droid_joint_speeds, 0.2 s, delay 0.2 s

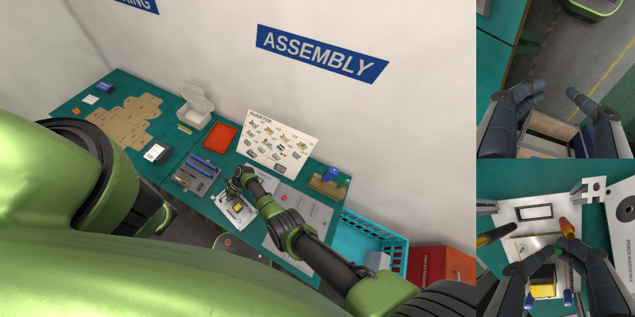R joints -45 24 41 38 -82 60, 359 154 40, 0 0 -100, 90 -45 0, 3, tips 0 -10 146, 12 10 147, -12 10 147. L joints 75 10 81 -37 -108 -69, 125 635 150, 0 0 -100, -97 -23 0, 29, tips 0 24 145, 12 -22 146, -12 -22 146. Torso joints 810. Base. Camera 94 27 1015, 45 17 -87, 36 -93 0

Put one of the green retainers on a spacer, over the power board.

[0.01, 0.00, 0.02, 0.00, -0.02, 0.01, 1.00, 0.000, 0.000, 0.000, 0.000, 0.000, 0.000, 0.000, 0.000, 0.000, 0.00, 0.00, 0.00, 0.00, 0.00, 0.00, 0.77, 0.000, 0.000, 0.000, 0.000, 0.000, 0.000, 0.000, 0.000, 0.000, 0.000, 0.000, 0.000, 0.00]
